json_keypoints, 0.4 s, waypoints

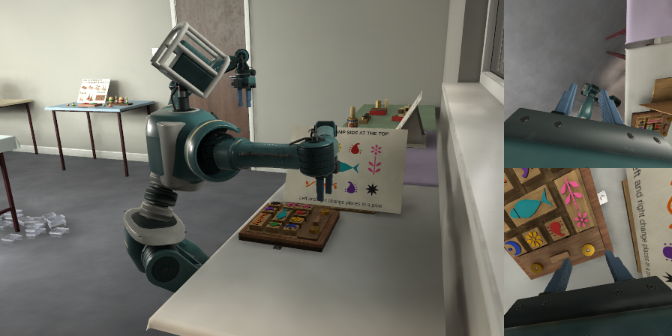R 391 -274 104, 0 0 -100, 84 54 0, 62. L 427 371 324, 0 0 -100, 31 -95 0, 42. Base. Camera -380 -1307 580, 42 86 -29, 89 -45 -4
{"right": {"points": [391.3, -274.3, 224.1, 356.3, -295.8, 104.1, 425.9, -251.6, 104.1]}, "left": {"points": [426.7, 371.1, 444.4, 436.8, 341.3, 324.5, 417.6, 400.2, 324.3]}, "base": [0.0, 0.0, 0.000]}

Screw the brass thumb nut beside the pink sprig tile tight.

{"right": {"points": [352.4, -243.4, 303.2, 296.9, -278.6, 183.6, 406.8, -209.0, 182.9]}, "left": {"points": [426.6, 371.2, 444.4, 436.7, 341.4, 324.5, 417.5, 400.2, 324.3]}}
